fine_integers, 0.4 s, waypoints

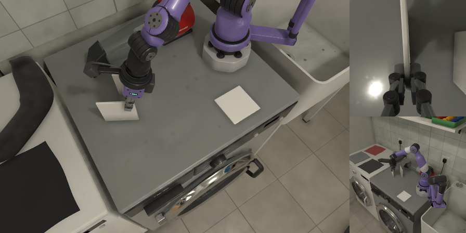R 290 -222 84, 8 -30 -95, -97 -25 0, 5. Camera 573 -28 615, -45 -12 -88, -22 98 -2
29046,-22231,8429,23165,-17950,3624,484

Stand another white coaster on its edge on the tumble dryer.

29046,-22230,8229,23168,-17965,3598,1983
